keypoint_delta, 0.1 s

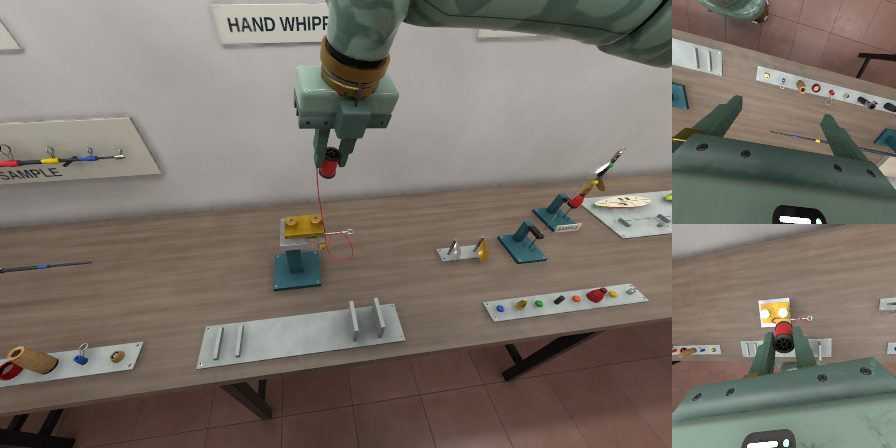R -8 198 337, -19 95 27, 96 11 26, 25. L -465 241 133, 0 100 0, -99 0 -14, 110. Base. Head -8 45. Camera 524, 0 71 71, 100 0 0

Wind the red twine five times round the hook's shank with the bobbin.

R506446483505490527453481526 L500500500500500500500500500 B500500500
